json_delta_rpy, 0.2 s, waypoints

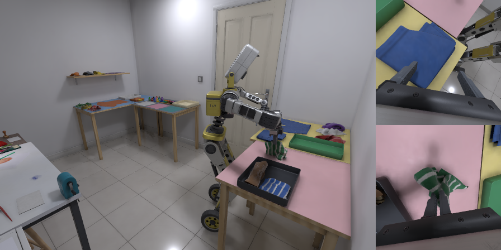R 379 -113 873, 13 13 -98, 37 91 17, 8. L 335 310 850, 1 -55 -84, -100 -2 0, 100. Base. Camera 133 -1393 1429, -27 90 -34, 96 28 -2

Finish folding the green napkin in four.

{"right": {"position": {"x": -10.1, "y": -20.8, "z": -23.4}, "rotation": {"roll": 1.8, "pitch": 0.4, "yaw": 0.0}, "grip": 0.06}, "left": {"position": {"x": -0.1, "y": 0.0, "z": -0.1}}}
